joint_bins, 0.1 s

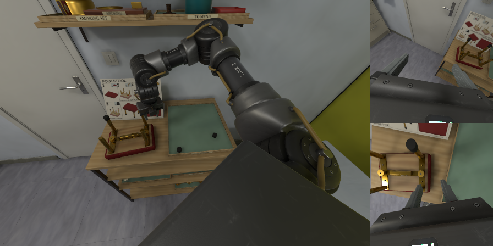R joints 110 28 -116 104 -69 -6 -3, 584 -234 1045, 33 -7 -94, -22 -98 0, 46. L joints 2 108 26 138 -55 -6 -47, 466 395 1269, 80 -17 -58, -27 -96 -9, 110. Torso joints 791. Base. Head -41 46. Camera 103 -51 1488, 53 -46 -72, -66 -76 0

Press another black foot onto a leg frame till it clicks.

129 128 128 130 127 128 130 107 131 126 128 129 126 129 128 255 128 121 128 129 128 128
